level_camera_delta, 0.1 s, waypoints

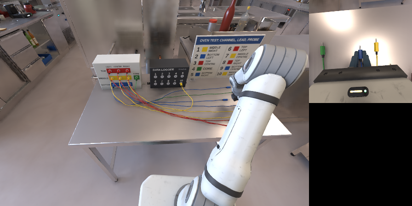R 551 575 551, 51 86 4, 7 0 -100, 12. Base. Head 3 46. Camera 591, 0 72 70, 100 0 0

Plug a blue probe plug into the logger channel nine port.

R496490501500500501488 B500500500
